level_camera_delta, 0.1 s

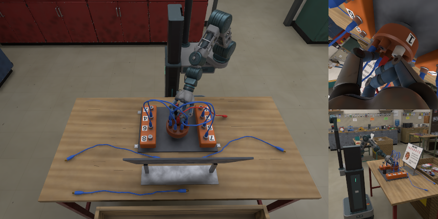R 80 836 603, -32 62 -71, 90 -3 -44, 30, tips 0 -27 157, -15 0 130, 0 22 158, 23 0 97. Base. Camera 990, 0 78 62, 100 0 0

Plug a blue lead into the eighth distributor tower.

R501499504500500500499t500500500i498500498m500500499r501500502 B500500500
